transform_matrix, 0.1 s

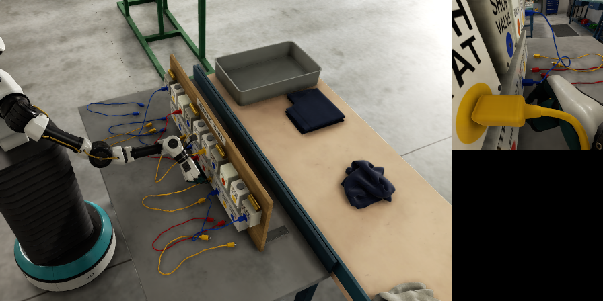R 542 -673 71, 55 -32 -77, -50 -87 1, 0, tips 9 39 122, 15 61 126, 7 45 63, -10 43 55, -22 42 51. Base. Camera -224 -1583 1506, 48 50 -72, 75 -66 4
matrix: 0.668 -0.499 0.552 0.542 -0.380 -0.867 -0.323 -0.673 0.640 0.007 -0.768 0.071; gripper: 0.000; thumb: 0.009 0.039 0.122; index: 0.015 0.061 0.126; middle: 0.007 0.045 0.063; ring: -0.010 0.043 0.055; little: -0.022 0.042 0.051
base: 0.000 0.000 0.000

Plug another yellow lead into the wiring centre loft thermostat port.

matrix: 0.671 -0.487 0.559 0.542 -0.372 -0.874 -0.314 -0.675 0.641 0.003 -0.767 0.070; thumb: 0.009 0.038 0.122; index: 0.015 0.062 0.126; ring: -0.010 0.044 0.055; little: -0.021 0.041 0.051
base: 0.000 0.000 0.001
